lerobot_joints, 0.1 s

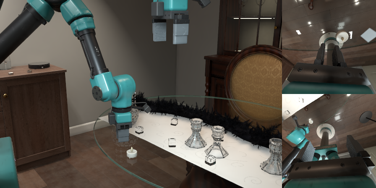R joints -21 19 93 -19 76 27, 567 -202 436, 0 0 -100, 0 -100 0, 94. L joints -24 46 123 -47 26 57, 520 36 65, 0 0 -100, -20 -98 0, 24. Camera 146 -883 495, 43 87 -26, 90 -44 -1
{"right_j1.pos": -20.7, "right_j2.pos": 19.2, "right_j3.pos": 92.7, "right_j4.pos": -19.3, "right_j5.pos": 76.3, "right_j6.pos": 26.7, "right_grip.pos": 100, "left_j1.pos": -23.6, "left_j2.pos": 46.4, "left_j3.pos": 123.3, "left_j4.pos": -46.6, "left_j5.pos": 26.0, "left_j6.pos": 56.7, "left_grip.pos": 25}

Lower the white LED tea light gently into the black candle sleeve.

{"right_j1.pos": -20.7, "right_j2.pos": 19.2, "right_j3.pos": 92.7, "right_j4.pos": -19.3, "right_j5.pos": 76.2, "right_j6.pos": 26.7, "right_grip.pos": 100, "left_j1.pos": -24.3, "left_j2.pos": 47.3, "left_j3.pos": 121.7, "left_j4.pos": -45.1, "left_j5.pos": 26.5, "left_j6.pos": 55.4, "left_grip.pos": 25}
